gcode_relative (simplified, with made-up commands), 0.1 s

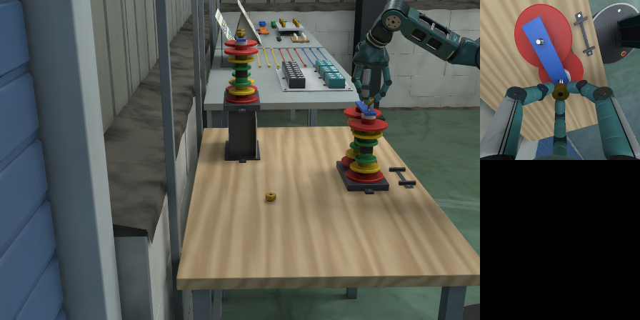R 505 -119 264, 0 0 -100, -59 81 0, 24, tips 0 -20 152, 18 11 152, -18 10 151. Base. Camera 858 1430 650, 1 -94 -35, -100 0 -1

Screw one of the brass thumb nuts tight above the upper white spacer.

G91 G1 X0.0 Y0.0 Z0.0 A0.0 B0.0 C0.0 S8.8
